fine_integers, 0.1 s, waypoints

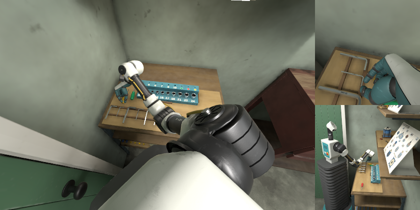R 500 -184 87, -37 28 -89, 84 51 -19, 0, tips 15 37 123, 16 59 124, 6 44 73, -10 40 65, -22 39 59. Base. Head -43 55. Camera 45 -52 658, 42 -38 -82, -68 -74 0
49993,-18418,8686,-13590,-22925,-707,0,1545,3653,12348,1594,5888,12447,648,4352,7328,-986,4023,6520,-2154,3916,5897,0,0,0,-7451,9662

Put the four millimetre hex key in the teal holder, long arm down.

50621,-16102,8084,-12614,-22894,-1078,154,1537,3273,12381,1564,6139,12503,643,4352,7412,-991,4027,6600,-2129,3915,5977,41,-5,0,-7435,9641
